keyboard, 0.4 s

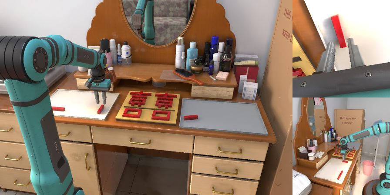R -244 642 1150, 0 100 0, -98 0 21, 26. Camera 696, -1 48 88, 100 2 0

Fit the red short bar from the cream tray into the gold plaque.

> a1 f1
